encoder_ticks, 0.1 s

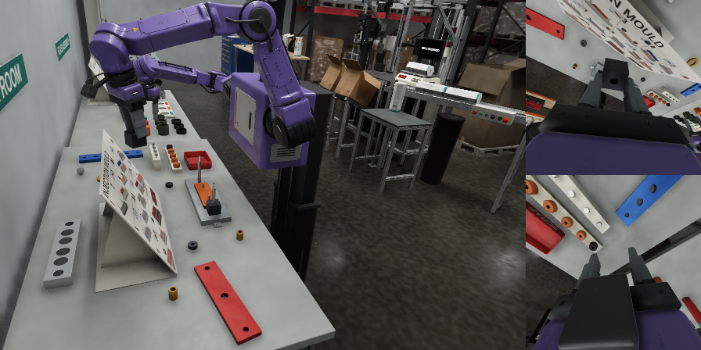R joints 151 99 41 112 -46 -129 3, 399 -471 179, 0 0 -100, 87 -50 0, 54. L joints 161 -8 4 88 43 -100 -122, 480 157 333, -18 -8 -98, 40 -91 0, 40. Torso joints 780. Base. Camera 519 1045 635, -37 -82 -44, -92 38 8
3763,3169,2510,3321,1523,575,2086,54,3882,1952,2092,3046,2538,912,658,40,780,0,0,2048

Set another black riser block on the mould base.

3763,3170,2510,3322,1522,575,2086,54,3947,1944,2222,3116,2521,940,695,30,781,0,0,2048
